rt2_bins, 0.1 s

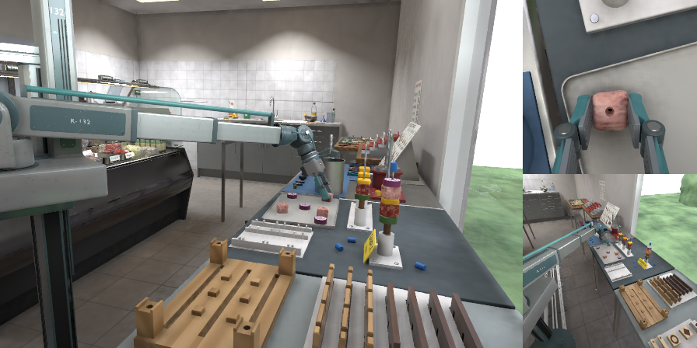R 383 900 850, 47 16 -87, 32 -95 0, 32. Base. Camera 1110 -117 1167, -71 67 -20, 68 73 3

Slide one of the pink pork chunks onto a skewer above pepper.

0 128 128 133 128 128 128 183 128 128 128
